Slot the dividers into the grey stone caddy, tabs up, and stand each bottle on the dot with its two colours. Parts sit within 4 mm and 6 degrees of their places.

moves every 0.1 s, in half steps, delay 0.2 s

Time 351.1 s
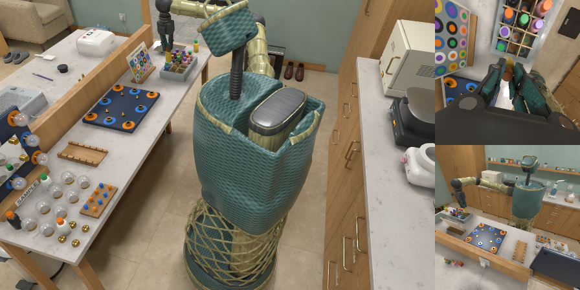C544 R442700653500600500596500473018e560666655

R509522511e511512501
R503518500
R500510497
R499504498
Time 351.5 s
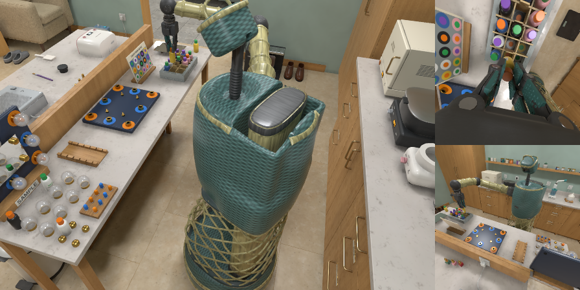C544 R444705657500600500596500473018e563669655

R499500498
hold
hold
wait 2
R498498497
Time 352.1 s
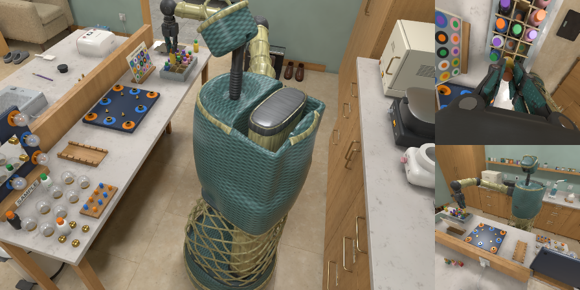C544 R444705657500600500596500473018e563669655

hold
hold
hold
R502514499
R503528500
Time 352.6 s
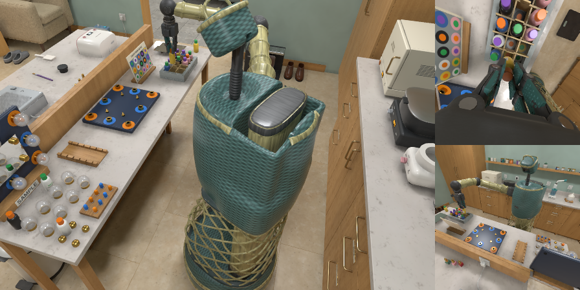C544 R444705656500600500596500473018e563669655

R503538500
R502540499
R500540497
R499538498
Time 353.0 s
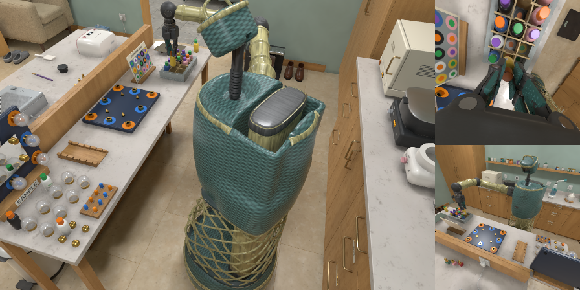C544 R444712657500600500596500473018e564671656

R500542500
R500544500
R500540500
R500534497
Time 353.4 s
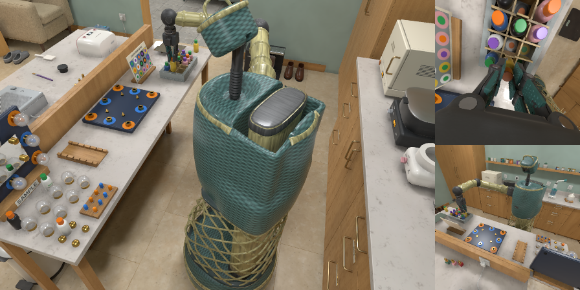C544 R444721657500600500596500473018e564674656

R500524497
R499514498e501512502
R499504498
hold
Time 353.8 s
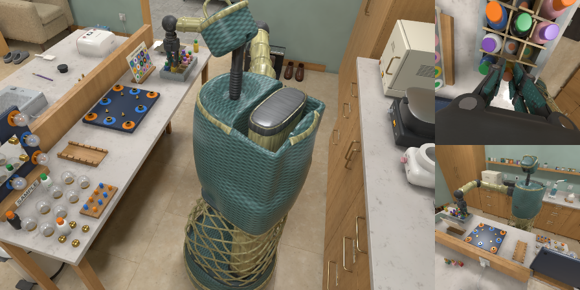C544 R445727657500600500596500473018e565676656

hold
R499502498500498500512
hold
hold
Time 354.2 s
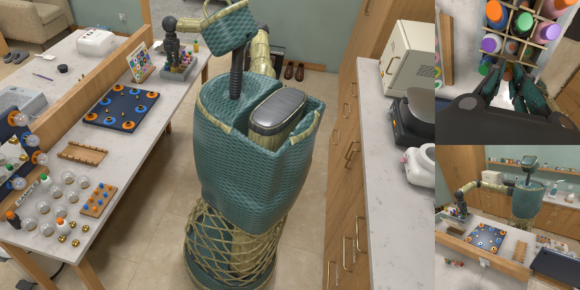C544 R444728657500600500596500473018e565677656

hold
R502494499
R502476499
R499454496
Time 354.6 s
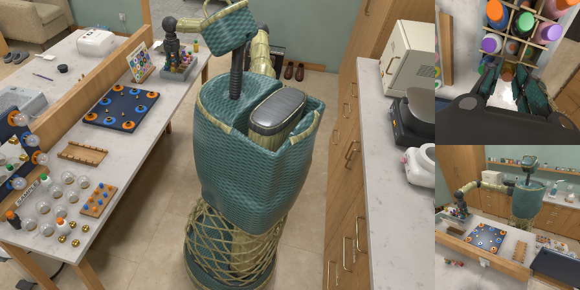C544 R444728657500600500597500474030e565677656

R493444488500502500500
R487446474
R477468452500504500500
R468488431500506500500e464494500
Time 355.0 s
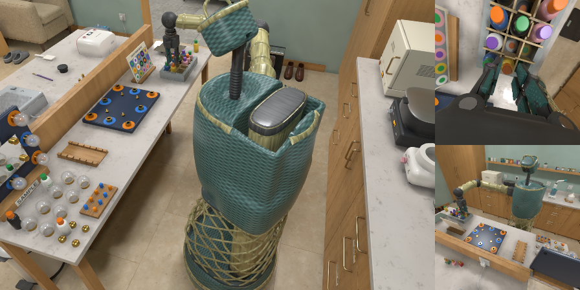C544 R444719655499600500596501473030e563673656

R458500411499508498500e452496500
R452500400499510498500e443492499
R450498394500510500500
R453498395500510500500
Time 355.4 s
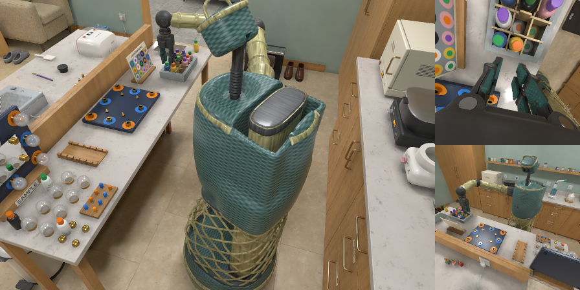C544 R436716639500600500595500469030e553671656

R454500396500510500500
R451500396498508501500e427488489
R451500396498508501500e423494487
R451500396498510501500
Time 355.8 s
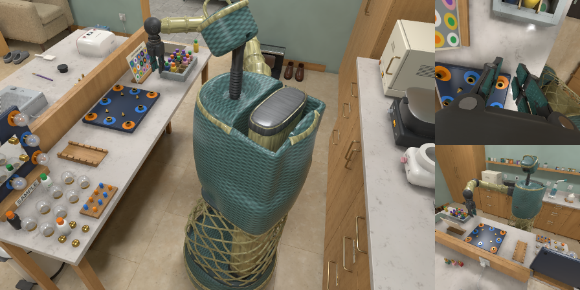C544 R426716617500600501592500462030e538667654

R451498396500510500500
R451498396500508500500
R451500396498508501500e414492471
R451500396497510500500
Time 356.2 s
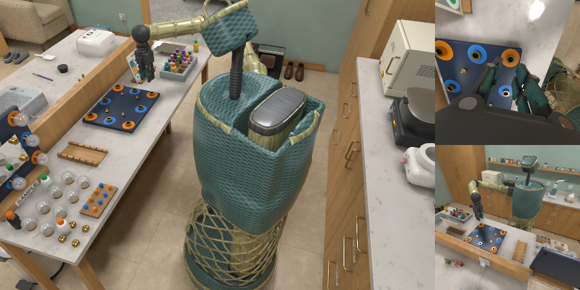C544 R416716595500600501590500455030e520663649

R452500398497510500500
R453498395500508500500
R453500395501508502500e413490454
R452500398498510501500
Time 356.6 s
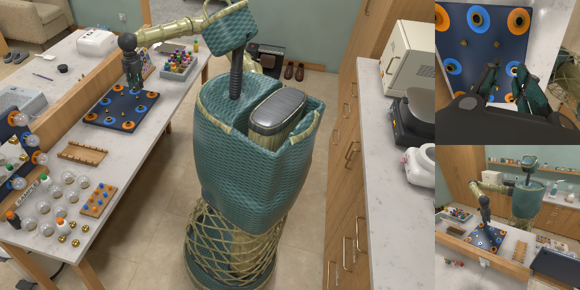C544 R405716573500600500586499449030e501660641

R452500398498510501500
R454500396498508501500
R453500395500508500500e416494436
R451500396500510500500
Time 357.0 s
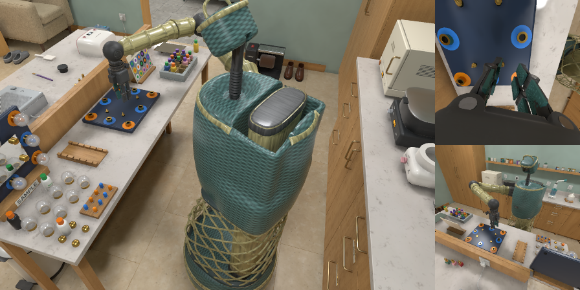C544 R395716550500600500583500444030e483658629

R451500396498510501500
R452498398500510503500
R452498398500508503500
R452500398498508501500e431500419
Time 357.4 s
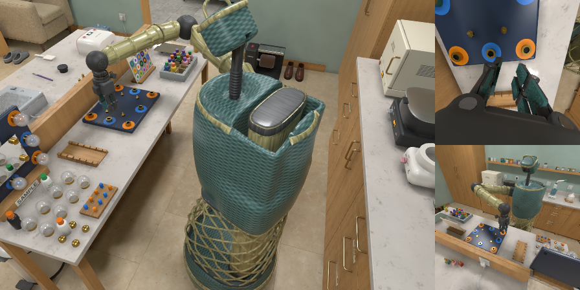C544 R385716528501600500578499438030e466656613

R452500398498510501500e434504417
R452500398500510500500e439500413
R456500402501508502500e446496413
R458500408500508503500e453498418
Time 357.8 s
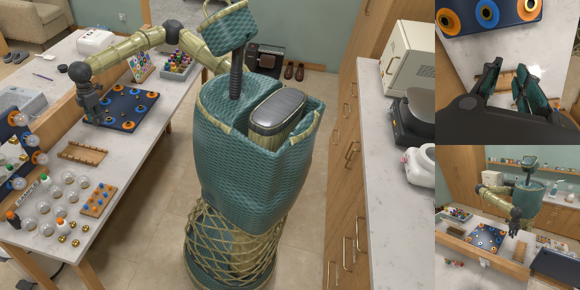C544 R374716506501600500574499432030e451655595

R466500428500508503500e464500432
R475498446
R484498467498502501500
R491498482498502501500
